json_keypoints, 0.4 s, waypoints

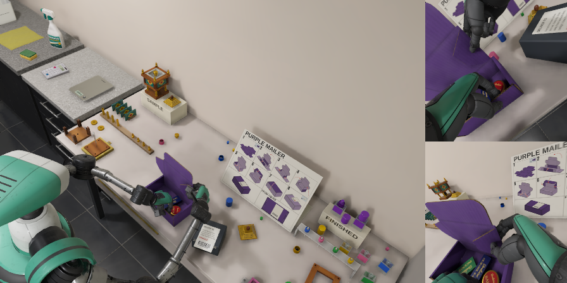R 615 -75 987, -14 78 -61, 98 18 1, 7, tips 16 41 120, 23 63 123, 6 63 122, -10 40 61, -21 40 55. L 499 -55 902, -1 -1 -100, -100 -3 1, 0, tips 16 -41 124, 24 -53 125, 9 -52 125, -10 -43 56, -22 -42 51. Base. Camera 48 -853 2267, 46 53 -71, 79 -62 5
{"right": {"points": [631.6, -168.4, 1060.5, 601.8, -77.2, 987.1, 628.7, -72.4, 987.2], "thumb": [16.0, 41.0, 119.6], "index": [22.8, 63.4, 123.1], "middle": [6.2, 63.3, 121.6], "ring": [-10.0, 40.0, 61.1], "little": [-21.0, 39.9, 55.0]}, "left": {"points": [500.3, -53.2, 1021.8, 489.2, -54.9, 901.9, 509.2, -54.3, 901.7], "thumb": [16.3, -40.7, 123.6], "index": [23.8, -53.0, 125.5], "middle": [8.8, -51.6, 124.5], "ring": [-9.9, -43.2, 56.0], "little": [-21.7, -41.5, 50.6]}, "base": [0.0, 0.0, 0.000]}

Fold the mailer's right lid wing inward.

{"right": {"points": [634.8, -160.3, 1060.0, 608.5, -68.6, 986.5, 628.2, -65.0, 986.7], "thumb": [17.3, 59.3, 112.1], "index": [21.7, 50.9, 119.6], "middle": [5.3, 52.9, 118.6], "ring": [-10.0, 40.5, 57.7], "little": [-21.3, 40.9, 51.7]}, "left": {"points": [501.3, -53.3, 1015.8, 489.5, -54.6, 896.0, 509.5, -54.0, 895.7], "thumb": [16.5, -73.9, 105.5], "index": [19.9, -37.5, 118.4], "middle": [4.4, -37.5, 116.3], "ring": [-10.0, -43.4, 56.0], "little": [-21.3, -41.5, 50.6]}, "base": [0.0, -0.1, 0.001]}
